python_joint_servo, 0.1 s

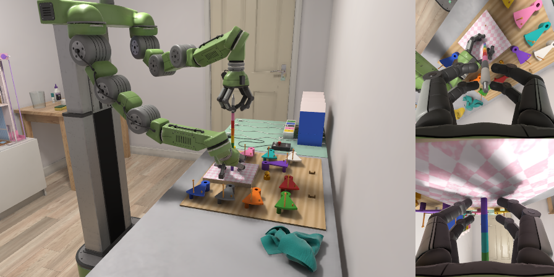R joints 9 33 9 45 91 -117 -148, 608 -79 831, 0 79 -61, -100 0 0, 44, tips 18 -30 147, 18 30 147, -18 29 147, -18 -29 147. L joints -28 62 32 14 53 -139 -52, 621 -96 1055, 0 0 -100, 68 73 0, 19, tips 18 17 130, 18 -18 130, -18 -17 130, -18 17 130. Torso joints 693. Base. Camera 888 -1159 1310, -32 89 -31, 94 33 -1
right.servo_j([0.149, 0.573, 0.157, 0.792, 1.585, -2.040, -2.589])
right.gripper.move(0.044)
right.move_thumb(0.018, -0.030, 0.147)
right.move_index(0.018, 0.030, 0.147)
right.move_middle(-0.018, 0.029, 0.147)
right.move_ring(-0.018, -0.029, 0.147)
left.servo_j([-0.497, 1.078, 0.558, 0.251, 0.923, -2.420, -0.901])
left.gripper.move(0.019)
left.move_thumb(0.018, 0.017, 0.130)
left.move_index(0.018, -0.018, 0.130)
left.move_middle(-0.018, -0.017, 0.130)
left.move_ring(-0.018, 0.017, 0.130)
torso.move(0.693)
base.move(0.000, 0.000, 0.000)

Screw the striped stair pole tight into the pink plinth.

right.servo_j([0.147, 0.573, 0.145, 0.786, 1.573, -2.026, -2.609])
right.gripper.move(0.046)
right.move_thumb(0.019, -0.030, 0.147)
right.move_index(0.018, 0.031, 0.148)
right.move_middle(-0.018, 0.030, 0.147)
right.move_ring(-0.018, -0.030, 0.147)
left.servo_j([-0.483, 1.091, 0.545, 0.246, 0.918, -2.412, -0.416])
left.move_thumb(0.018, 0.018, 0.130)
left.move_index(0.018, -0.019, 0.130)
torso.move(0.692)
